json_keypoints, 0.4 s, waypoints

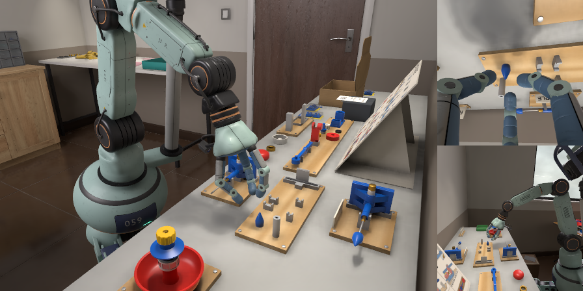R 515 114 856, 39 10 -91, 18 97 19, 30, tips 0 -30 147, 17 9 146, -17 10 147. Base. Camera 963 -249 1202, -78 50 -39, 55 84 -2
{"arm": {"points": [467.5, 101.0, 966.1, 510.2, 89.6, 851.8, 519.0, 137.5, 861.1], "thumb": [0.0, -29.7, 146.8], "index": [16.6, 9.4, 146.2], "middle": [-16.9, 10.0, 146.7]}, "base": [0.0, 0.0, 0.000]}

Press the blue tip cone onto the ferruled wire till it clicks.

{"arm": {"points": [489.2, 100.9, 957.8, 533.2, 92.0, 844.6, 544.5, 130.8, 853.5], "thumb": [0.0, -19.5, 146.2], "index": [14.8, 8.5, 145.7], "middle": [-14.9, 8.4, 145.7]}}
